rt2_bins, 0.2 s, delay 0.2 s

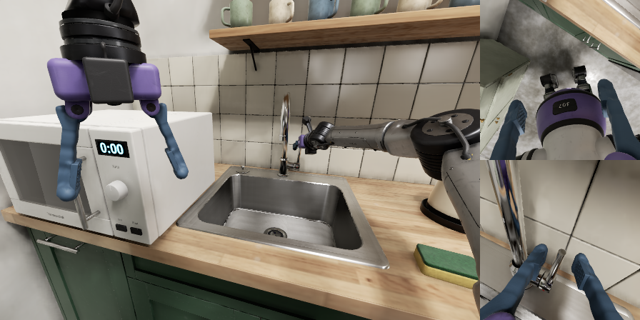R 714 -665 1052, 81 -41 -41, -47 -88 -5, 37. L 375 -34 1174, 0 0 -100, 0 -100 0, 100. Camera 122 -44 1268, 83 -45 -32, -48 -88 0

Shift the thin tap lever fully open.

0 128 128 128 128 128 128 161 128 128 128 128 128 128 0
